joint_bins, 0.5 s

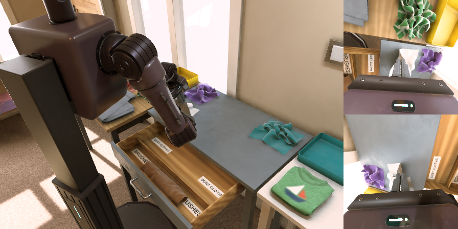R joints 10 19 -46 109 54 -93 -82, 464 -118 939, 35 -8 -94, -91 23 -35, 2. L joints 5 1 -15 104 -34 -88 -54, 500 79 942, 34 -8 -94, 91 -23 35, 2. Torso joints 847. Base. Camera -401 -667 1613, 65 47 -59, 52 -85 -10

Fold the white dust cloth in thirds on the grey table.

137 165 112 170 140 147 123 8 135 180 85 176 158 144 178 8 128 128 128 128
